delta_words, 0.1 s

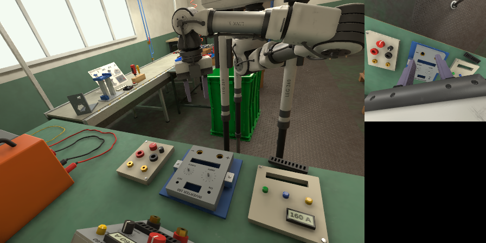R 12 232 549, 1 100 0, 100 -1 7, 46. Camera 468, -9 50 86, 98 17 0

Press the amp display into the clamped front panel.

R right 27 down 14 near 44 ccw 10
